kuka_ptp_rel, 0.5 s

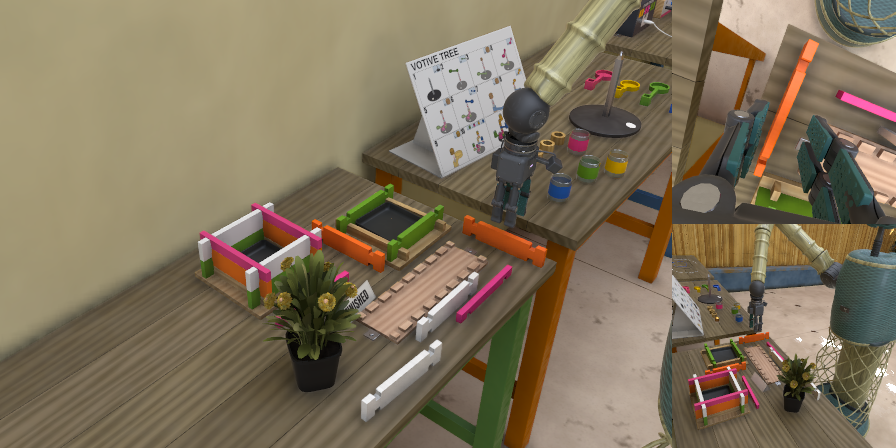R joints 146 40 6 129 -74 -38 55, 545 -345 103, 0 -1 -100, 8 100 -1, 42. Torso joints 649. Base. Camera 224 890 911, 43 -70 -57, -85 -52 0

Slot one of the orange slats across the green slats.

PTP_REL {A1 -0.77, A2 -0.61, A3 -1.80, A4 1.38, A5 -2.28, A6 2.54, A7 6.06}
